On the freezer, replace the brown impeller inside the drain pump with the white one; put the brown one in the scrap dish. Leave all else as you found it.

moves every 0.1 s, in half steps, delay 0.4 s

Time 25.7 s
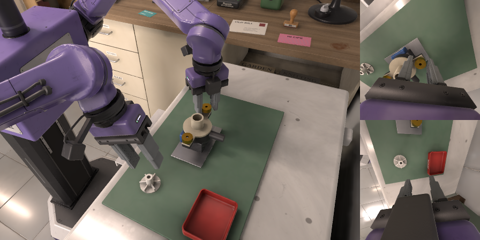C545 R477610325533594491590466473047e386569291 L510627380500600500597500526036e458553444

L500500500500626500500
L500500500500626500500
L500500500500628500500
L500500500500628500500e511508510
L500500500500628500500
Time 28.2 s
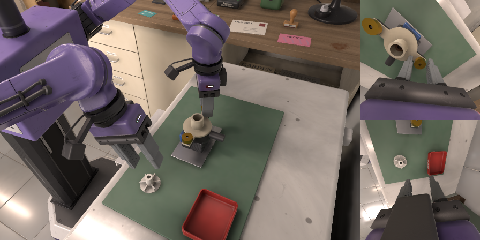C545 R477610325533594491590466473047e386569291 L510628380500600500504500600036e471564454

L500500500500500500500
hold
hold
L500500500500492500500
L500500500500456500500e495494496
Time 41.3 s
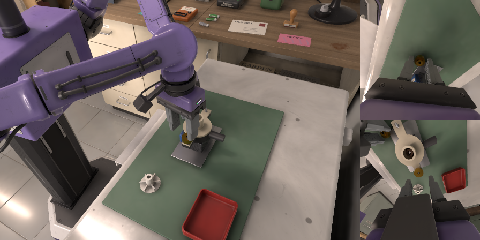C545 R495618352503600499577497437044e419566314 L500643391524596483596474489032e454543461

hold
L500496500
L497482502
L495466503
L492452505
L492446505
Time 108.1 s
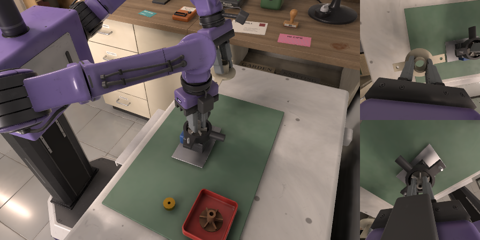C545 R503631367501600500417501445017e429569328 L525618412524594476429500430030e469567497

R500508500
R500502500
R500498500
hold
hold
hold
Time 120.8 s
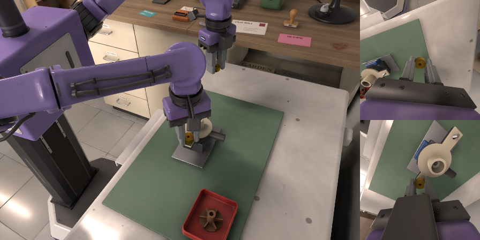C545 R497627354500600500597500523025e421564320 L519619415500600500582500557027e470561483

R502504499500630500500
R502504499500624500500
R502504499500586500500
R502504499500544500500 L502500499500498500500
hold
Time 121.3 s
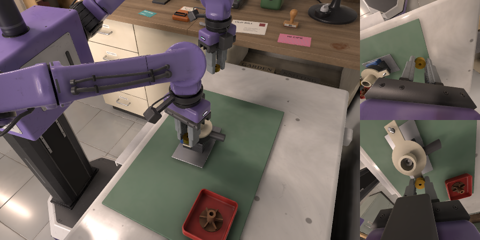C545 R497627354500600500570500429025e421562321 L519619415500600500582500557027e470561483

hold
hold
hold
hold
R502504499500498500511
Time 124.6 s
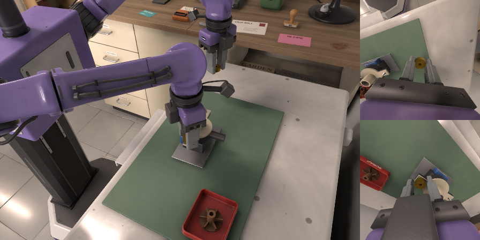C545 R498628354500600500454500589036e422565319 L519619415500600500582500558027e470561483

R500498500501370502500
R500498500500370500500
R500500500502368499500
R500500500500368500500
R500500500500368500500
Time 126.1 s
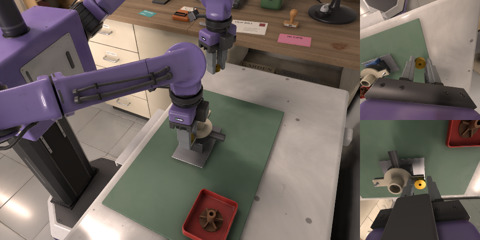C545 R497628354500600500468500405034e422567318 L519619415500600500582500558027e470561483

R500500500500608500500
R500500500500626500500e498492504
R500500500500630500500
R500500500500630500500
R500500500500630500500
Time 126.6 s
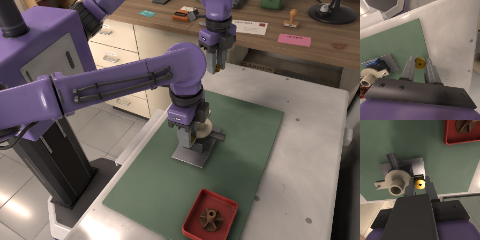C545 R497628354500600500453500412027e422567318 L519619415500600500582500558027e470561483

R500500500500630500500
R500500500500630500500
R500500500500632500500
R500500500500632500500
R500500500500632500500
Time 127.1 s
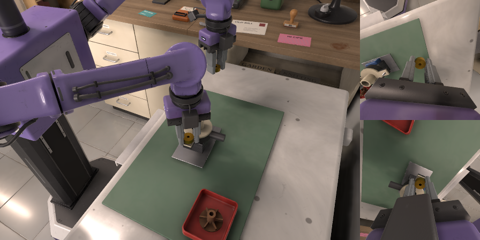C545 R497628354500600500400500492027e422566318 L519619415500600500582500558027e470561483

R500500500500630500500
R500500500500630500500
R500500500500630500500
R500500500500630500500
R500500500500632500500e500492507
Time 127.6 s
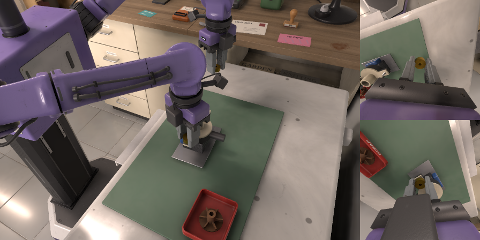C545 R497628354500600500442500581027e422565318 L519619415500600500582500558027e470561483

R500500500500632500500
R500500500500632500500
R500500500500630500500 L500500500
R500500500500630500500
R500500500500630500500
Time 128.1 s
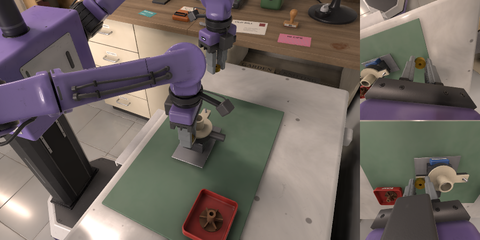C545 R497628354500600500539500592027e422565319 L519619415500600500582500558027e470561483

R500500500500630500500
R500500500500630500500
R500500500500632500500
R500500500500632500500
R500500500500632500500e498490508
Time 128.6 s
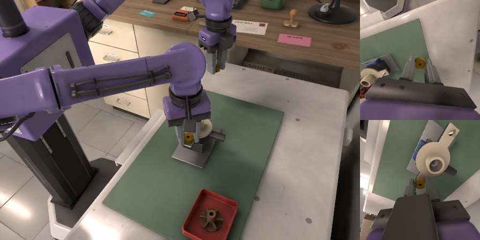C545 R497628354500600500599500514027e421564320 L519619415500600500582500558027e470561483

R500500500500630500500
R500500500500606500500
R500500500500562500500
hold
hold
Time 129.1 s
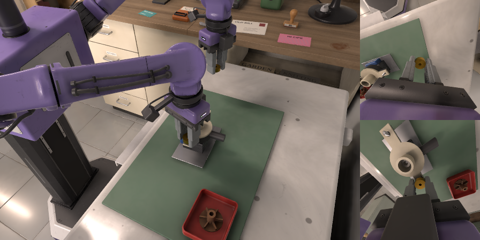C545 R497628354500600500563500423027e421563321 L519619415500600500582500558027e470561483

hold
R500500500500500500510
R500500500500500500509
hold
hold
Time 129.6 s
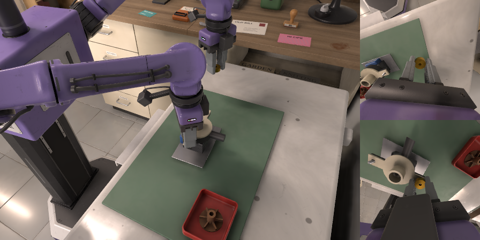C545 R497628354500600500521500402027e421561321 L519619415500600500582500558027e470561483

R500500500500492500500
R500500500500454500500
R500500500500412500500
R499498498500382500500
R497498499500372500500
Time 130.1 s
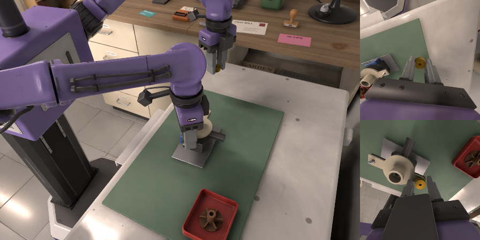C545 R498628354500600500521500402036e421562321 L519619415500600500582500558027e470561483

R498498501500368500500
R500500500500368500500
R500500500500368500500
R500500500500370500500
R500500500500370500500
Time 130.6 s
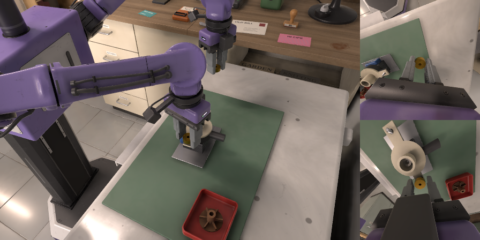C545 R497628354500600500582500442036e421563320 L519619415500600500582500558027e470561483

R500500500500370500500
R500500500500368500500
R500500500500368500500
R500500500500370500500
R500500500500370500500
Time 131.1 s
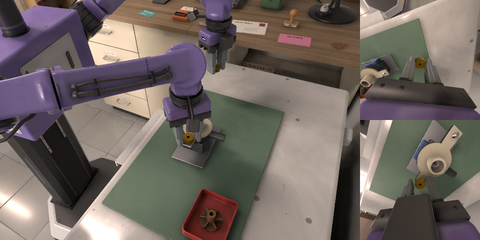C545 R497628354500600500591500540036e421564319 L519619415500600500582500558027e470561483

R500500500500370500500
R500500500500368500500
R500500500500368500500
R498498501500368500500
R498498501501370502500
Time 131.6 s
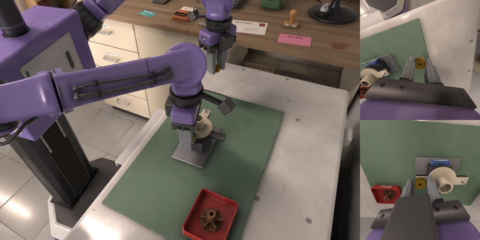C545 R498628354500600500513500599036e422565319 L519619415500600500582500558027e470561483

R500498500501370502500
R500500500502370499500
R500500500502370499500
R499500498500368500500
R500500500500368500500
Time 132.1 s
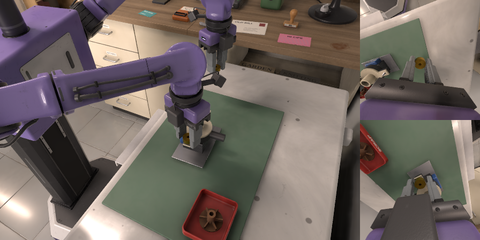C545 R497628354500600500421500562036e422566318 L519619415500600500582500558027e470561483

R500500500500368500500
R500500500500370500500
R500500500500370500500
R498500501500376500500
R498500501500414500500
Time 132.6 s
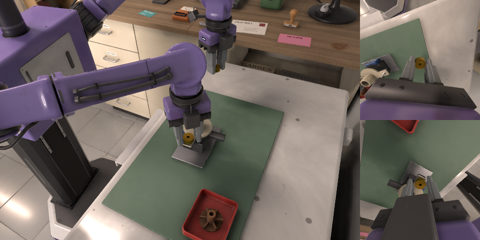C545 R498628354500600500407500464036e422567318 L519619415500600500582500558027e470561483

R500500500500458500500
R500500500
R500500500500500500464
hold
hold
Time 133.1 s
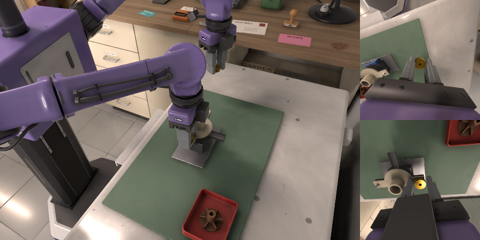C545 R497628354500600500467500405036e422567317 L519619415500600500582500558027e470561483

hold
R500500500500508500500e499492506
R500500500500546500500e499492506
R500500500500588500500
R500500500500618500500
R500500500500628500500
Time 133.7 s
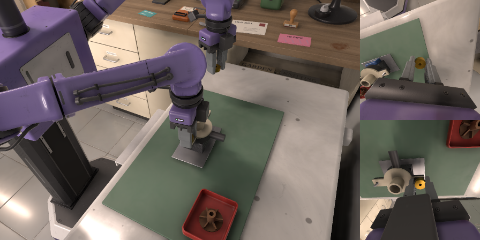C545 R498628354500600500469500405027e422567317 L519619415500600500582500558027e470561483

R500500500500632500500
R500500500500632500500
R500500500500632500500
R500500500500630500500
R500500500500632500500
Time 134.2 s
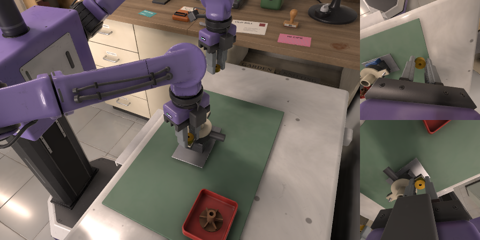C545 R498628354500600500418500443027e422566318 L519619415500600500582500558027e470561483

R500500500500632500500
R500500500500632500500
R500500500500630500500
R500500500500630500500
R500500500500630500500e500492507
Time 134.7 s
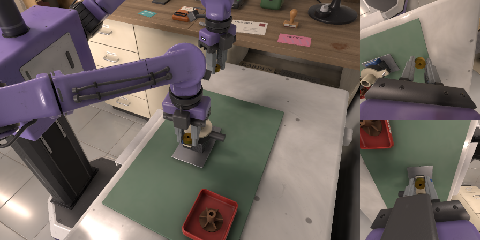C545 R497628354500600500409500541027e422566318 L519619415500600500582500558027e470561483

R500500500500632500500
R502500499500632500500
R502500499500632500500
R502500499500630500500
R502500499500630500500
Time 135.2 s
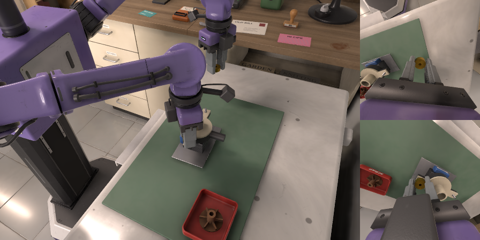C545 R497628354500600500488500599027e422565318 L519619415500600500582500558027e470561483

R502500499500632500500
R502500499500632500500
R502500499500632500500
R502500499500630500500
R500500500500632500500
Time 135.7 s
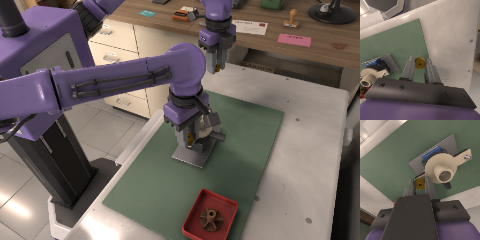C545 R497628354500600500579500562027e422564319 L519619415500600500582500558027e470561483

R500500500500632500500
R500500500500632500500e498490508
R499500498500630500500
R499500498500624500500
R499500498500586500500
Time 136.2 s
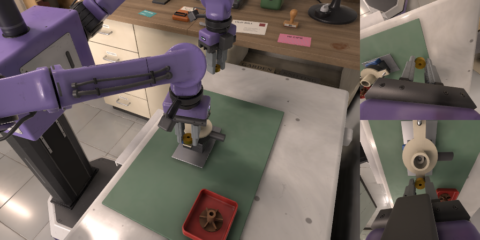C545 R498628354500600500593500464027e421564320 L519619415500600500582500558027e470561483

hold
hold
hold
hold
R500500500500500500510
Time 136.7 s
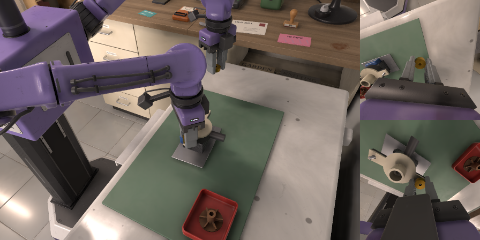C545 R498628354500600500525500403027e421562321 L519619415500600500582500558027e470561483

R500500500500500500509
hold
hold
R500498500500476500500
R500498500500432500500
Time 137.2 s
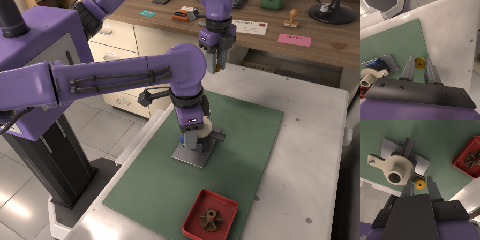C545 R498628354500600500521500402037e421562321 L519619415500600500582500558027e470561483

R500500500500394500500
R498500501500374500500
R498500501500370500500
R500498500500368500500
R500500500500370500500
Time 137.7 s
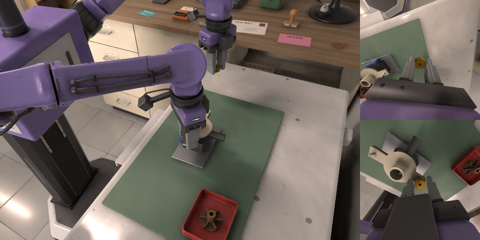C545 R498628354500600500544500410036e421562321 L519619415500600500582500558027e470561483

R500500500500370500500
R500500500500370500500
R500500500500368500500
R500500500500368500500
R500500500500368500500
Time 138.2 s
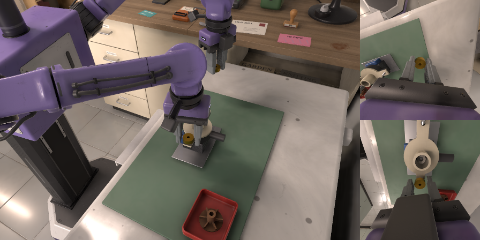C545 R498628354500600500599500490036e421564320 L519619415500600500582500558027e470561483

R500498500502370499500
R500498500502370499500
R497500499500370500500
R497500499500368500500
R500500500500368500500
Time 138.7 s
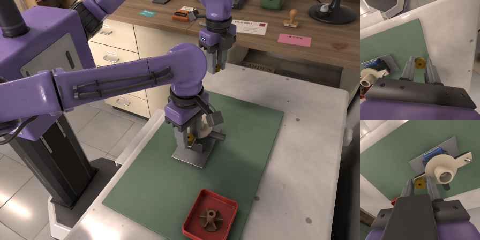C545 R498628354500600500560500580036e422565319 L519619415500600500582500558027e470561483

R500500500500368500500
R500500500500370500500
R500500500500370500500
R500500500502370499500
R500500500502370499500
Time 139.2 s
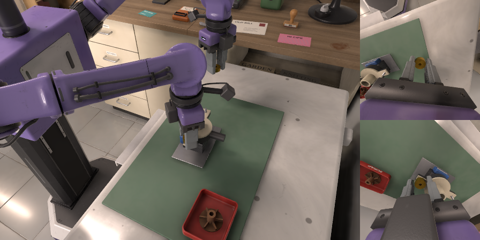C545 R498628354500600500462500593036e422566318 L519619415500600500582500558027e470561483

R500500500500368500500e499496503
R500498500500368500500
R500498500500368500500
R500498500500370500500
R500500500500370500500
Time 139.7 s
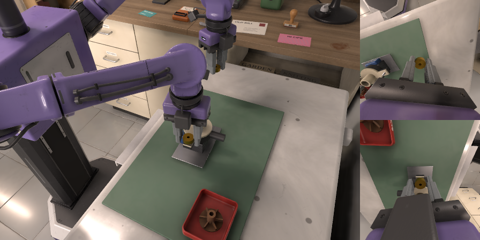C545 R498628354500600500401500516036e422567318 L519619415500600500582500558027e470561483

R500500500500370500500
R500500500500394500500
R500500500500436500500
hold
hold
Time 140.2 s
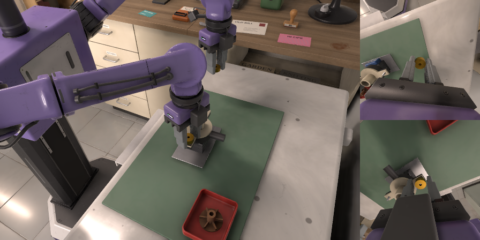C545 R498628354500600500436500423036e422566318 L519619415500600500582500558027e470561483

R498500501500500500464
hold
hold
hold
R498500501500526500500
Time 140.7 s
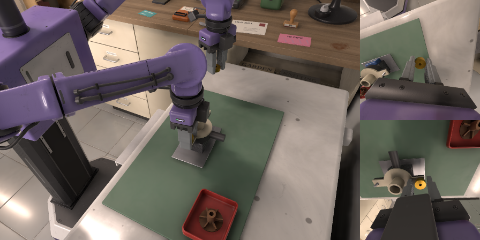C545 R498628354500600500469500405036e422567318 L519619415500600500582500558027e470561483

R498500501500570500500
R498500501500608500500
R498500501500626500500
R498500501500630500500
R498500501500630500500
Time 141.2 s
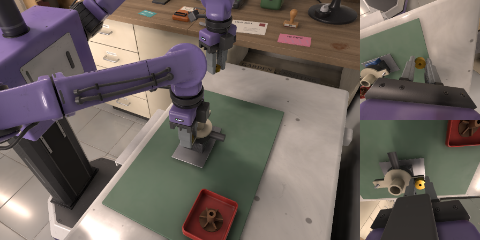C545 R498628354500600500461500408025e422567318 L519619415500600500582500558027e470561483

R498500501500630500500
R501500502500630500500e500492507
R501500502500632500500
R501500502500632500500
R501500502500632500500
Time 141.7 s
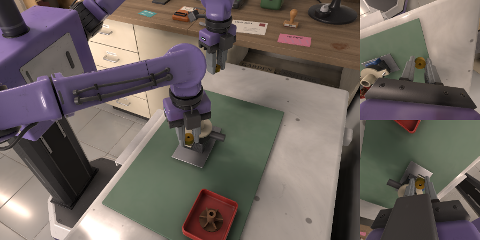C545 R498628354500600500402500481025e422567318 L519619415500600500582500558027e470561483

R501500502500630500500
R501500502500630500500
R503500501500630500500
R503500501500632500500
R503500501500632500500
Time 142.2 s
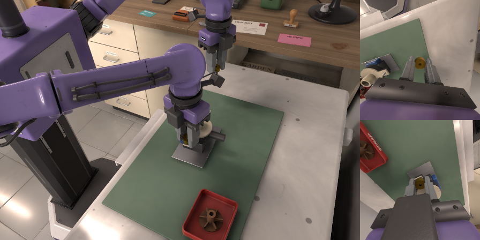C545 R497628354500600500433500574025e422565318 L519619415500600500582500558027e470561483

R503500501500632500500
R502500499500630500500
R502500499500630500500
R502500499500632500500
R502500499500632500500e500492507
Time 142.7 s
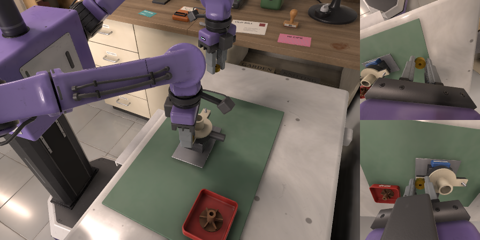C545 R497628354500600500529500596025e422565319 L519619415500600500582500558027e470561483

R502500499500632500500
R502500499500630500500
R501500497500630500500
R501500497500630500500
R501500497500632500500
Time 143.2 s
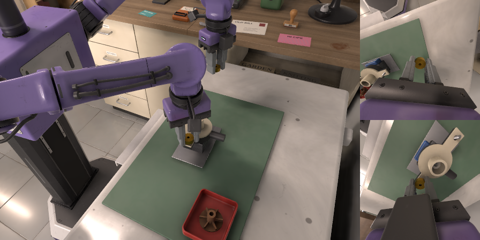C545 R497628354500600500597500525025e422564319 L519619415500600500582500558027e470561483

R499500498500632500500
R499500498500632500500
R499500498500606500500
R499500498500562500500
R499500498500524500500
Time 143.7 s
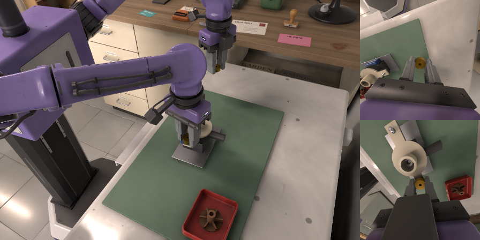C545 R498628354500600500571500430025e421563320 L519619415500600500582500558027e470561483

hold
hold
hold
R499500498500500500511
hold
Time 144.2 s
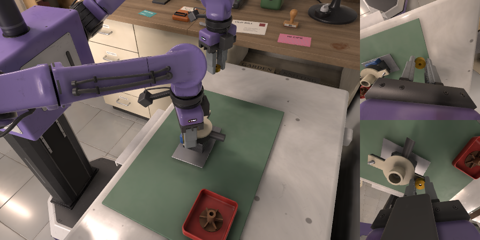C545 R498628354500600500521500402025e421563321 L519619415500600500582500558027e470561483

hold
hold
R499500503500476500500
R498500501500434500500
R500500500500398500500
R500498500500380500500
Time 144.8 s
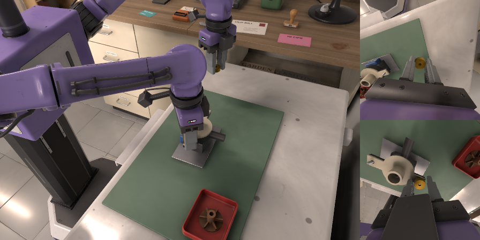C545 R498628354500600500520500402036e421563321 L519619415500600500582500558027e470561483

R500500500500376500500
R500500500500376500500
R500500500500376500500
R500500500500374500500
R498500501500374500500
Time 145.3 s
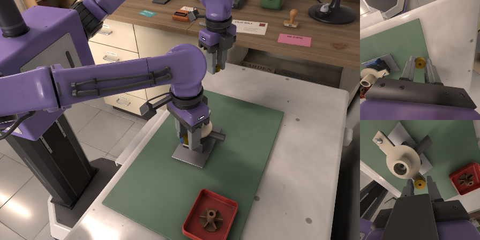C545 R498628354500600500567500425036e421563320 L519619415500600500582500558027e470561483

R500500500500374500500
R500498500502376499500e498498501
R500498500502376499500
R500500500500376500500
R498500501500374500500
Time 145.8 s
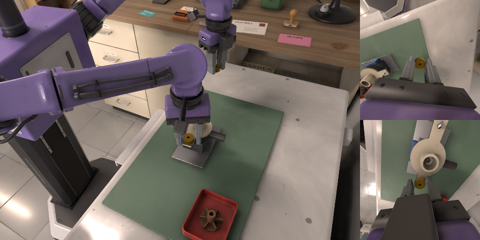C545 R498628354499600500599501514036e422565319 L519619415500600500582500558027e470561483

R500500500500374500500
R500500500502374499500
R500500500502400499500
R500500500500440500500
hold
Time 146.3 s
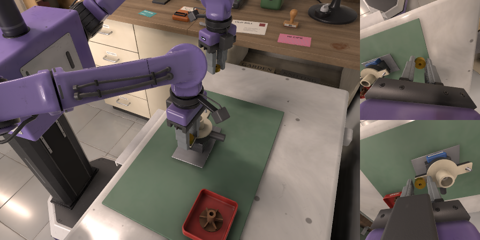C545 R498628354499600500543500590036e422565319 L519619415500600500582500558027e470561483

hold
R497500499500502500464
hold
hold
hold
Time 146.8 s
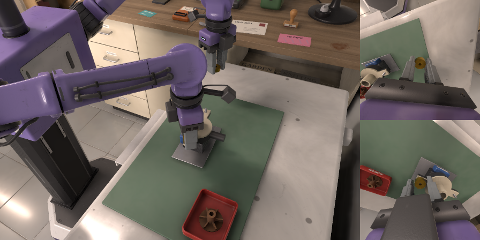C545 R498628354500600500479500598036e422565319 L519619415500600500582500558027e470561483

R499500498500524500500
R499500498500564500500
R499500498500600500500
R498500501500618500500
R498500501500624500500
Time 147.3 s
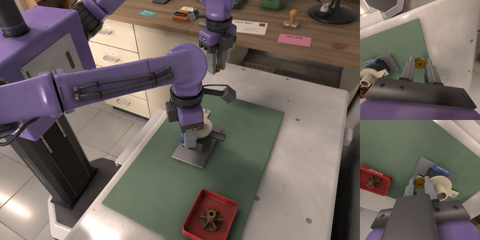C545 R498628354500600500480500598025e422565319 L519620415500600500582500558027e470561483

R498502501500624500500
R498502501500624500500
R498502501500624500500
R498502501500624500500e500490507
R498502501498624501500
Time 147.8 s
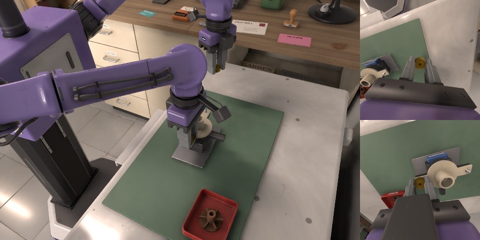C545 R498628354500600500557500582025e422565319 L519619415500600500582500558027e470561483

R501502502498624501500
R501502502498624501500
R501502502500624500500
R501502502500624500500
R501504502500600500500
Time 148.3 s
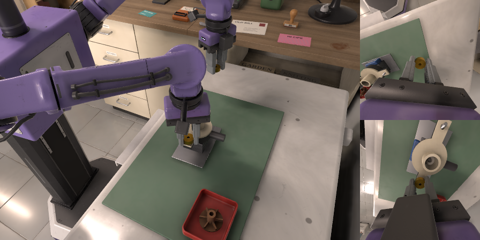C545 R497628354500600500600500500025e421564319 L519619415500600500582500558027e470561483

R501504502500562500500
hold
hold
hold
R500502500501504502511 L491500472
